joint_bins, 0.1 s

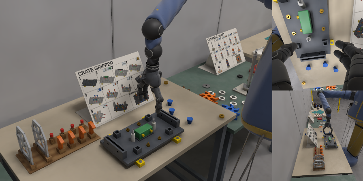R joints 98 24 -120 117 -63 -7 -152, 614 -52 171, 2 1 -100, 89 -46 1, 107, tips 0 -69 177, 15 59 178, -15 60 178. Torso joints 920. Base. Camera 36 977 919, 47 -73 -50, -84 -55 1

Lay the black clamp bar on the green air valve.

129 137 127 129 127 128 132 150 128 130 128 128 124 127 128 125 128 128 128 128 128
